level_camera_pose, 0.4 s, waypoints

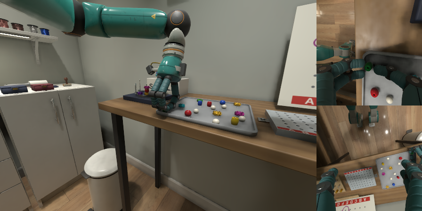R 169 -122 132, 0 100 0, -70 0 71, 126, tips 0 -75 146, 12 74 147, -12 74 147. L 21 111 323, -13 97 -19, 55 23 80, 15, tips 0 17 130, 12 -15 131, -12 -15 130. Base. Camera 923, 0 28 96, 100 0 0
R542469283500600500430500571126t500500500i500500500m500500500 L505528331487597481555523580015t500500500i500500500m500500500 B500500500

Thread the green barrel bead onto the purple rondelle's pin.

R542470283500600500430500571126 L505529331487597481555523580000t500493500i500508500m500507500
